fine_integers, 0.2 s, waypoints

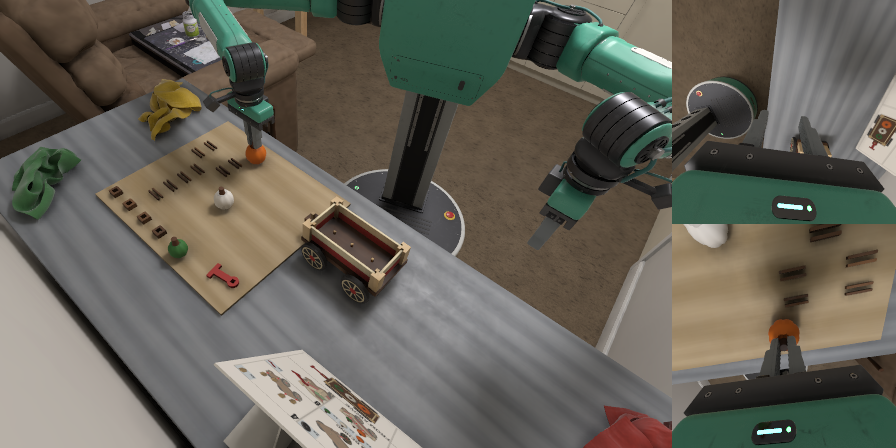R 444 -374 74, 0 0 -100, -36 -93 0, 12. L 620 264 230, 1 -2 -100, 93 -37 1, 46. Camera 1125 46 724, -61 -17 -78, -34 94 6
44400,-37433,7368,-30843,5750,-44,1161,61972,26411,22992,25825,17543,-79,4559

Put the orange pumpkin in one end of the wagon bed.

44410,-37468,10459,-30831,5744,-72,0,61993,26415,22981,25818,17533,-97,4559
